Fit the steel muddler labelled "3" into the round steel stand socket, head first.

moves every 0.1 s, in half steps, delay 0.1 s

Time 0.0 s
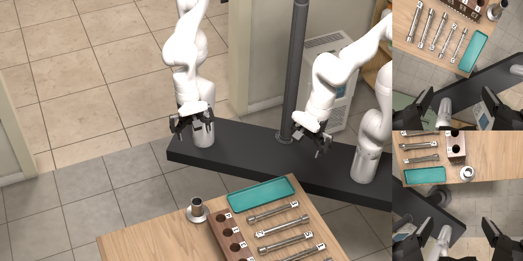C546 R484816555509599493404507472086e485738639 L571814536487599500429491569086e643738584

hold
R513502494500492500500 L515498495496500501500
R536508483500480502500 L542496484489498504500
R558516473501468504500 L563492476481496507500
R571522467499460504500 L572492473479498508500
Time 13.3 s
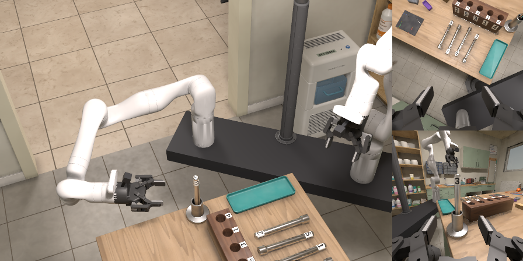C546 R455853526600499495495501400075e392836604 L597811526478594474427502568086e665742607

hold
hold
hold
hold
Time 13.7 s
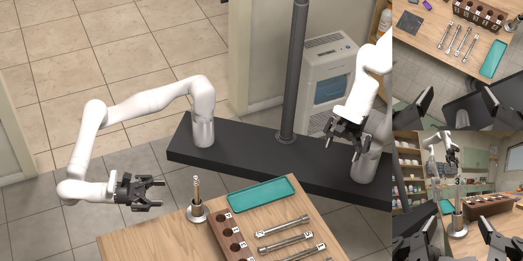C546 R455853526600499496496501400075e392836604 L597811526478594474427502568086e665741607

hold
hold
hold
hold
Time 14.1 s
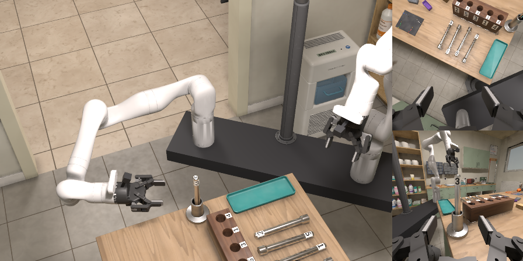C546 R455853526600499496496501400075e392836604 L597811526478594474427502568086e665741607

done
